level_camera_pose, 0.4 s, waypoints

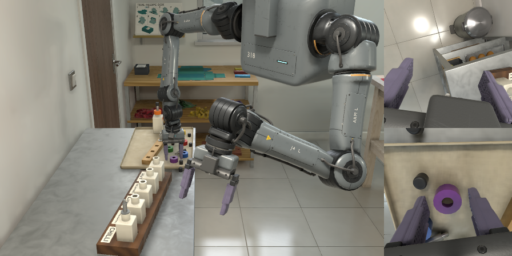R -88 761 1609, 0 100 0, -99 0 -15, 55. L 23 498 809, -27 94 -20, -89 -17 42, 94. Camera 1640, 0 36 93, 100 1 0
R478690652500600500401500485055 L506624452473594480411483542094

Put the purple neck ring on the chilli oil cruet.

R478693652500600500401500484055
